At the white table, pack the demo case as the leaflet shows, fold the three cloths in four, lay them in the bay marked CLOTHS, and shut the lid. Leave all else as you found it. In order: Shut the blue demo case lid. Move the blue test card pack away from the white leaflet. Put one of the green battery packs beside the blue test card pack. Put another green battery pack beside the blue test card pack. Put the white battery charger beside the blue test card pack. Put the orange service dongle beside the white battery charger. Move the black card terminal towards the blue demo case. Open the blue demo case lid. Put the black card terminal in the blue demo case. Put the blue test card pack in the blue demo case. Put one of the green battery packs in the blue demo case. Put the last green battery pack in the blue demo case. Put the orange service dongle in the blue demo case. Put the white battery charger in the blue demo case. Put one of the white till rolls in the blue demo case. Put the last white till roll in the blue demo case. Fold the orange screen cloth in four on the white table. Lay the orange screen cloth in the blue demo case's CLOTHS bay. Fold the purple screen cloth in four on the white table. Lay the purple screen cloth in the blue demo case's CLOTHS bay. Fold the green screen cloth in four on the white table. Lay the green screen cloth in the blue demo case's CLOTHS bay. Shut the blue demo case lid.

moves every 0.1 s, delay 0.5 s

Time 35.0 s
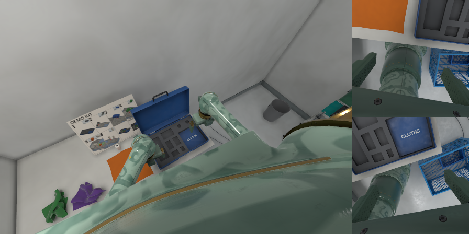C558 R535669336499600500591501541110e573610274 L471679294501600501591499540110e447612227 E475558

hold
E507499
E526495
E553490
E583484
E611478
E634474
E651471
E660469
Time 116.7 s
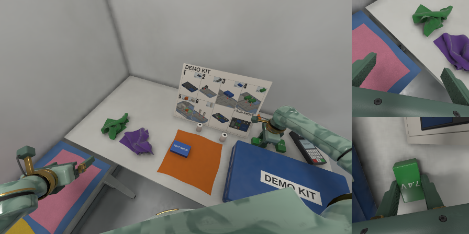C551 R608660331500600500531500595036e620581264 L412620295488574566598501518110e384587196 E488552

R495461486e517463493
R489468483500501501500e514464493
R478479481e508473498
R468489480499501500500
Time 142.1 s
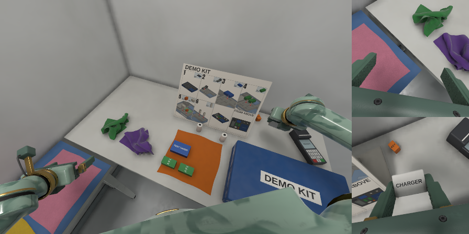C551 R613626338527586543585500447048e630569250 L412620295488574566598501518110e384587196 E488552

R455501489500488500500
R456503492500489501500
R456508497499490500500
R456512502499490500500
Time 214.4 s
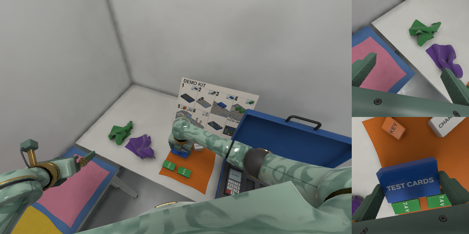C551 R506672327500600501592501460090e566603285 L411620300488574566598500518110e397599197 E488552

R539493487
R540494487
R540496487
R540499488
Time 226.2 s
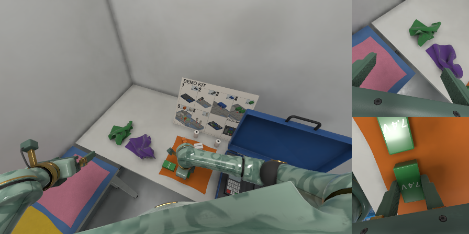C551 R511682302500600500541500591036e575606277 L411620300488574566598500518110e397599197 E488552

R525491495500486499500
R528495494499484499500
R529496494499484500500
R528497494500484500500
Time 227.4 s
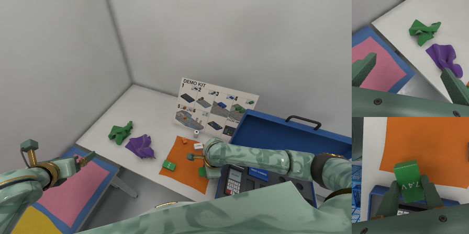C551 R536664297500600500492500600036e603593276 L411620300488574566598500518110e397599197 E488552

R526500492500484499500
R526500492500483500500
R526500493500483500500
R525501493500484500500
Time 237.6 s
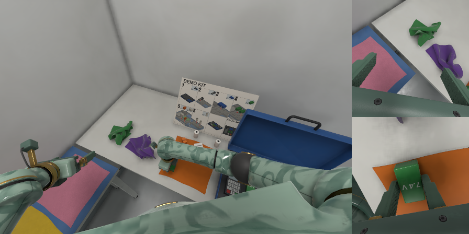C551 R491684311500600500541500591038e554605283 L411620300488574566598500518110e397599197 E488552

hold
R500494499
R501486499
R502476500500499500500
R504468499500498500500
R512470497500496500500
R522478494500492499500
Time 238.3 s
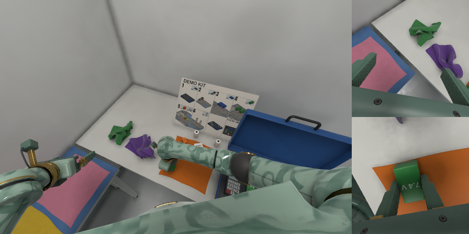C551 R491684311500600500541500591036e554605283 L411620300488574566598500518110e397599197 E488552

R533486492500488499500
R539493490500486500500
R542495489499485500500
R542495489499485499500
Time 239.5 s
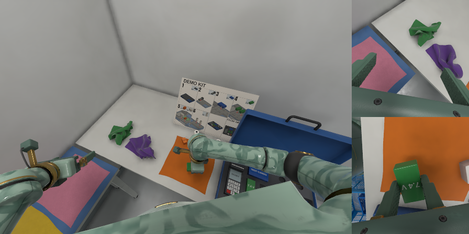C551 R524665302500600500500500600036e592598280 L411620300488574566598500518110e397599197 E488552

R536499489500484499500
R536501488500484499500
R535501488500484500500
R535500488499483500500
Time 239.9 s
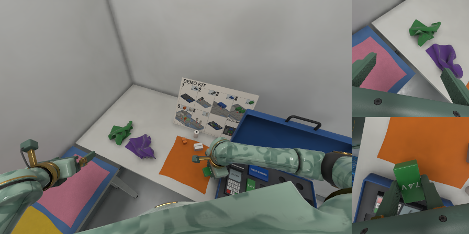C551 R542663297500600500476500597036e609588275 L411620300488574566598500518110e397599197 E488552

R535500488499483500500
R536501488500484500500
R536501489500483499500
R535500488500483499500
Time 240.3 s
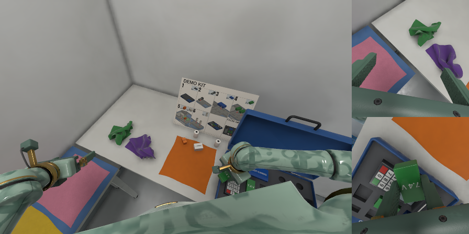C551 R559663292500600500453500588036e621577270 L411620300488574566598500518110e397599197 E488552

R535500488500483500500
R535501488500484500500
R534505490500485500500
R531510491500488500500
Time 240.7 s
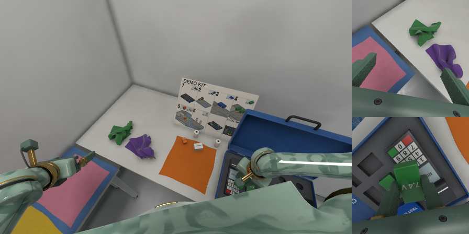C551 R573663287499600500434500576036e629565265 L411620300488574566598500518110e397599197 E488552

R524515493500492499500
R515518495500495499500
R507516498
R502513500
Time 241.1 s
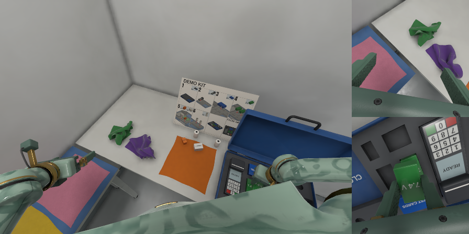C551 R591664281500600500416500554036e633553262 L411620300488574566598500518110e397599197 E488552

R499509500
R499505500
R500502500
hold
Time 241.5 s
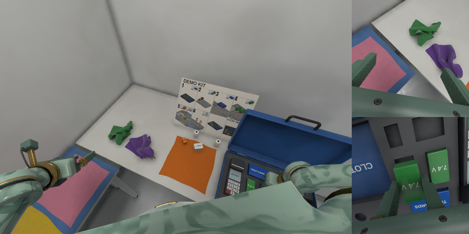C551 R601671278500600500409500541036e633553261 L411620300488574566598500518110e397599197 E488552

hold
R500500500
R500501499
R500501499
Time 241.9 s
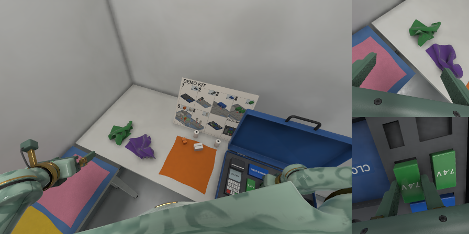C551 R601675278500600500409500541036e633557261 L411620300488574566598500518110e397599197 E488552

R500501500
R500502500
R500502500
R501503500
R501504500
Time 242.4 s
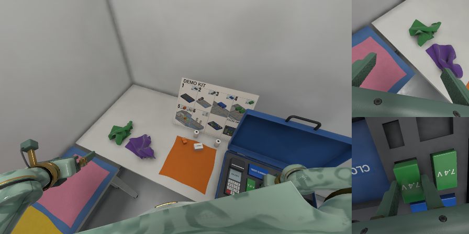C551 R602676278500600500409500541036e632557261 L411620300488574566598500518110e397599197 E488552

R500504500
R499504499
R499504499
R500503500
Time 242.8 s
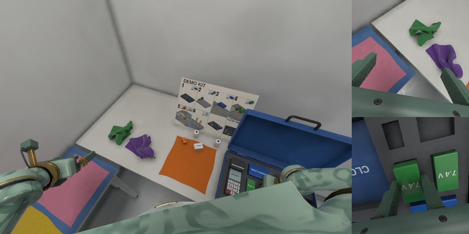C551 R602677278500600500409500541036e632558261 L411620300488574566598500518110e397599197 E488552

R501502500
R500501500
hold
hold
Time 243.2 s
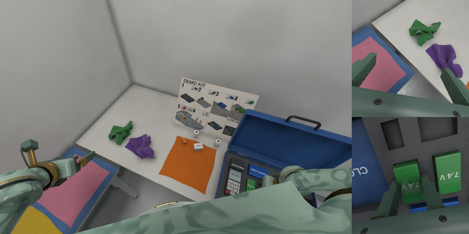C551 R602678278500600500409500541036e632560261 L411620300488574566598500518110e397599197 E488552

R500500500500500500510
hold
hold
hold
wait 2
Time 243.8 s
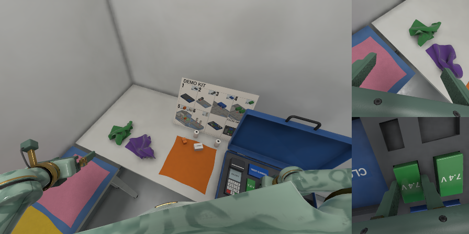C551 R602680278500600500409500541036e631561261 L411620300488574566598500518110e397599197 E488552

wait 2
R500493500
R499485500
R499475501
R497469502500502500500
R491473504500506501500
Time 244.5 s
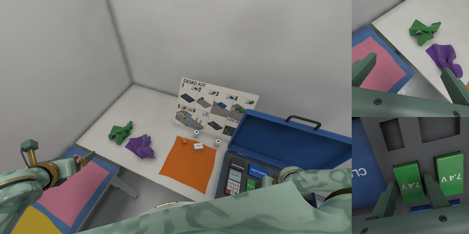C551 R602680278500600500409500541046e631561261 L411620300488574566598500518110e397599197 E488552

R485480508499510501500
R480489511499513500500
R477495513500516500500
R475497514500517500500
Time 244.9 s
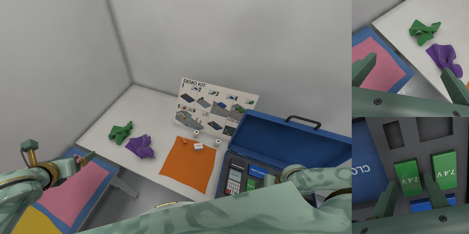C551 R601675278500600500409500541046e633555261 L411620300488574566598500518110e397599197 E488552

R475497515500517500500
R475497514500517500500
R475497514501517500500
R475497514501517500500
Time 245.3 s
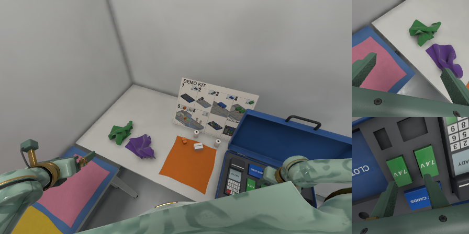C551 R595664281500600500415500553046e634551262 L411620300488574566598500518110e397599197 E488552

R475497514500517500500
R475497514500517500500
R475497514500517500500
R475498514500516501500
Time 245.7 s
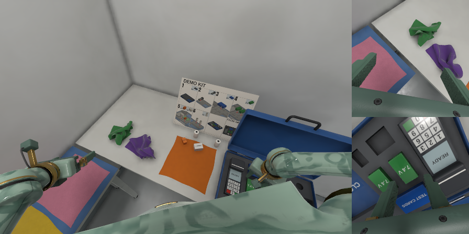C551 R586663287500600500430500572046e631558264 L411620300488574566598500518110e397599197 E488552

R475498514501516501500
R475497514501517500500
R475496514500517500500
R475497514500517500500
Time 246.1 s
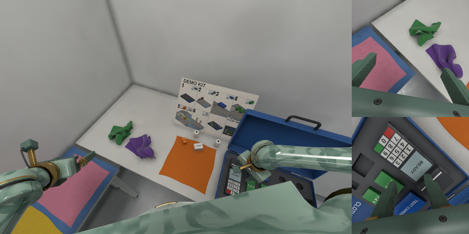C551 R573662294500600500455500589046e627567267 L411620300488574566598500518110e397599197 E488552

R475498514500517500500
R475497514500517500500
R477497515500517500500
R478499516500517500500
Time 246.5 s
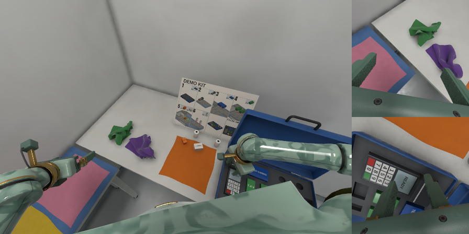C551 R562661301500600500479500598046e621575271 L411620300488574566598500518110e397599197 E488552

R479501517501517500500
R480502519501517500500
R481503519500517501497
R482503520500517501500
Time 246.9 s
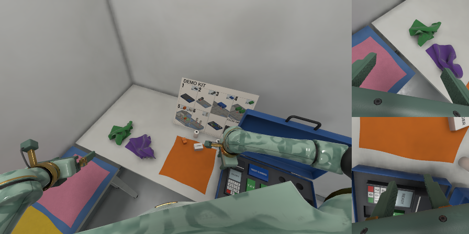C551 R552660306500600500502500600046e613583277 L411620300488574566598500518110e397599197 E488552

R482503520501516500500
R482502520501516500500
R482503519500517500500
R482503520500517500500
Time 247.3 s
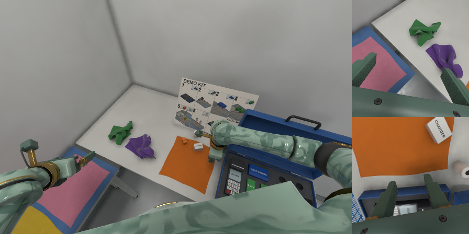C551 R543660314500600500528500596046e604588282 L411620300488574566598500518110e397599197 E488552

R482503519501517500500
R481502519501517500500
R481502520500517501500
R482503520500516501500
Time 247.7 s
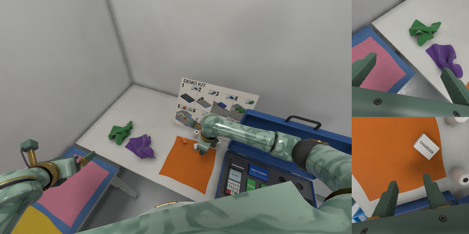C551 R534661324500600500555500584043e594592287 L411620300488574566598500518110e397599197 E488552

R482504520501517500497
R482504520501517500500
R483506518501515500500
R487512514501511500500
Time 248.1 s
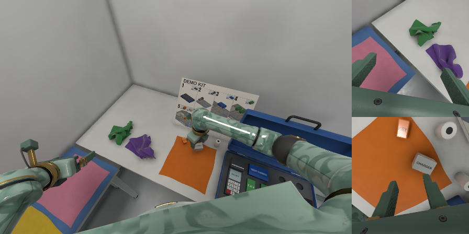C551 R525663333500600500575500566043e583594291 L411620300488574566598500518110e397599197 E488552

R491518509500508500500
R496518504500504500500
R499515501
R501509500
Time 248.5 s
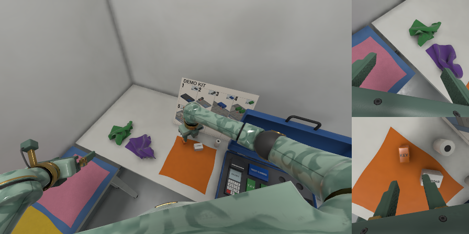C551 R518665341500600500588500547040e571594296 L411620300488574566598500518110e397599197 E488552

R500502500501500500500
R500500499
hold
hold
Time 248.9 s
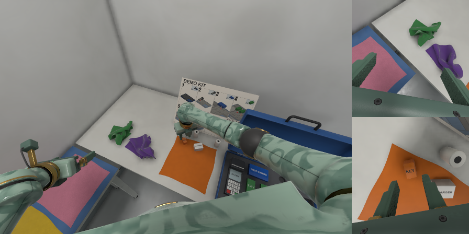C551 R513671347500600499595500533040e561594297 L411620300488574566598500518110e397599197 E488552

R500503500
R500507501
R500512501500501500500
R501515501
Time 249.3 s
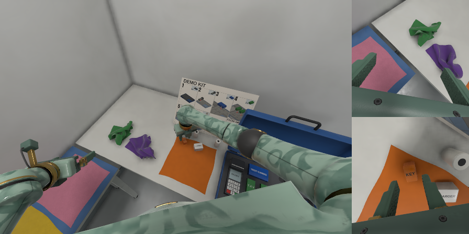C551 R513674347500600500595500532040e560594297 L411620300488574566598500518110e397599197 E488552

R500515501
R500513501
R500509500
R500505500
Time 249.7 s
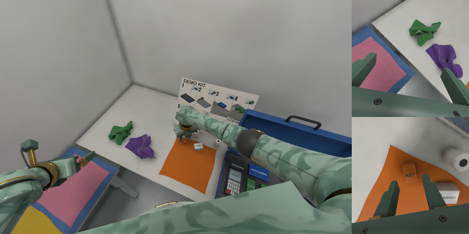C551 R513676347500600500595500532040e558595297 L411620300488574566598500518110e397599197 E488552

hold
hold
hold
R501499499500500501496
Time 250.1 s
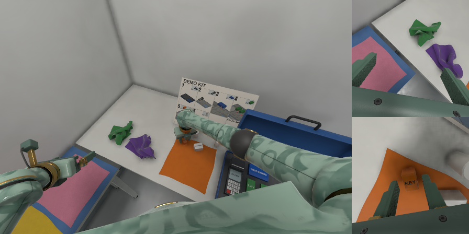C551 R513682348500600500595500531040e553594297 L411620300488574566598500518110e397599197 E488552

hold
R500500500500500500496
hold
R500500500500500500496
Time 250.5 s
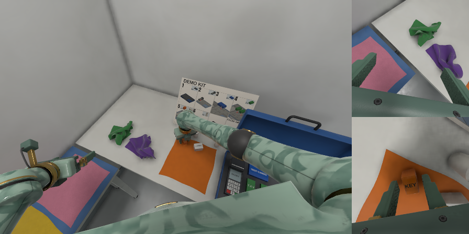C551 R513684348500600500595500532040e552594297 L411620300488574566598500518110e397599197 E488552

hold
R500500499500500500496
hold
R500499500500500500496
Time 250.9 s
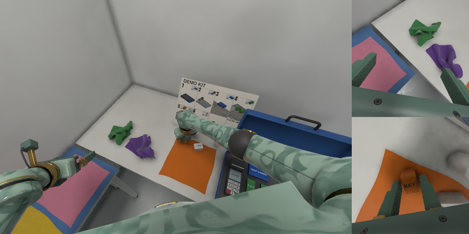C551 R513684348500600500595500532031e552594297 L411620300488574566598500518110e397599197 E488552

hold
R500500500500500500496
hold
hold
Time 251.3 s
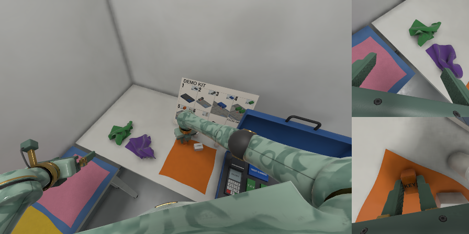C551 R513684347500600500595500532023e552594297 L411620300488574566598500518110e397599197 E488552

hold
R500493500
R501486500
R502477499500501500500
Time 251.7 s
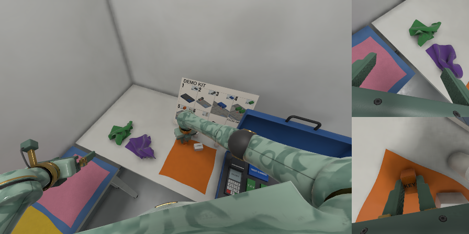C551 R513684348500600500595500532021e552594297 L411620300488574566598500518110e397599197 E488552

R503470497e525499502
R507471490500502500500e530500500
R513478483499503500500
R519487475499505500500
R524493469500507500500
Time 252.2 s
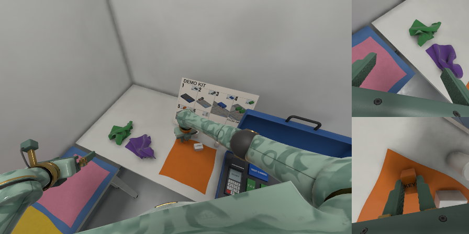C551 R513681348500600500595500532021e555595296 L411620300488574566598500518110e397599197 E488552

R526496466500507500500
R526497465499507500500
R526497465499507500500
R526497466499507500500
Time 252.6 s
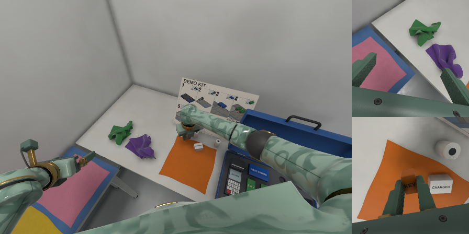C551 R516669343500600501596500529021e568595295 L411620300488574566598500518110e397599197 E488552

R526497466499507500500
R526497466499507499500
R526497467500507499500
R527497467500507500500
